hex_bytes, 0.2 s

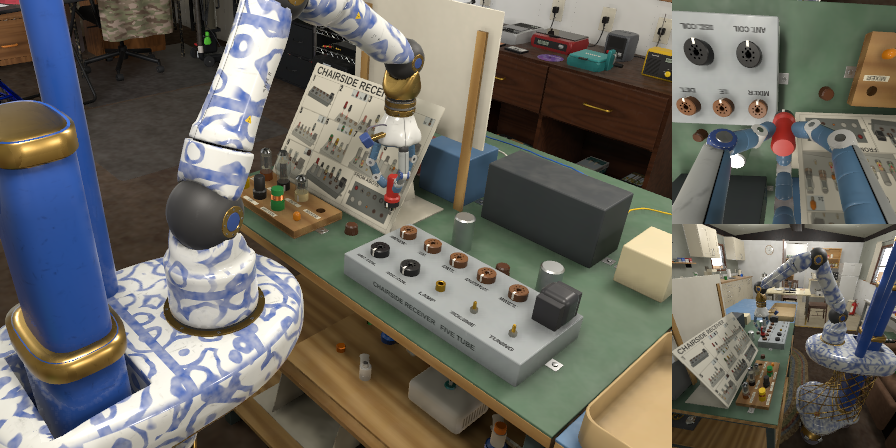R 132 573 1151, 0 100 -1, -24 1 97, 20, tips 0 -19 146, 16 9 146, -15 9 146. Base. Camera 1528, 1 51 86, 100 -3 0

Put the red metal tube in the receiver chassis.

6FC6BD7E27EE80190AF5F800800800800800800800800800800800800
